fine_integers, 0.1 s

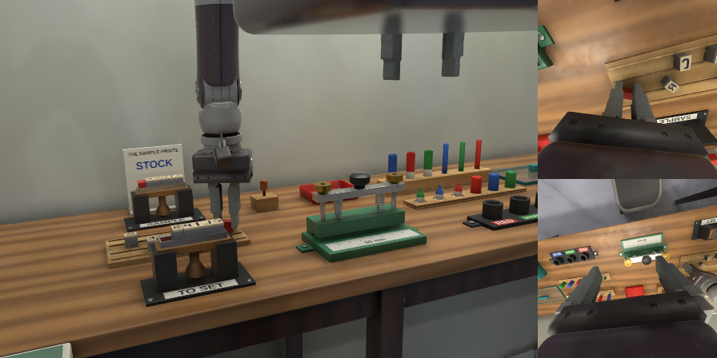R 323 -135 282, 0 0 -100, 0 100 0, 94. L 503 124 34, 1 0 -100, 43 90 0, 19. Base. Camera -267 331 309, 91 -34 -25, -36 -93 -3
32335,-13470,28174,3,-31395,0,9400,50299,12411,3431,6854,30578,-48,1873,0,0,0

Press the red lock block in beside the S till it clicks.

32348,-13479,28171,2,-31391,-8,9400,49997,12658,5262,6988,30551,-51,0,6,-8,-1
